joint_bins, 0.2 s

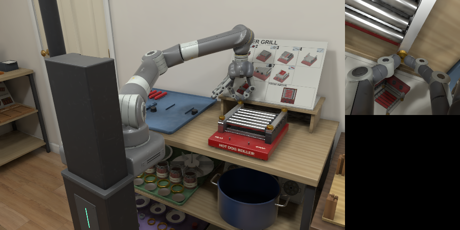R joints -31 80 -104 89 37 129 139, 642 -150 137, 6 0 -100, -42 91 -2, 5, tips 0 -15 176, 30 122 159, 0 13 179, -30 122 159. Torso joints 696. Base. Camera -592 -725 620, 72 58 -39, 61 -79 -5

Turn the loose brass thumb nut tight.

128 127 128 127 126 129 129 18 128 128 128 128 128 128 128 129 128 128 128 128 128 128 128 128
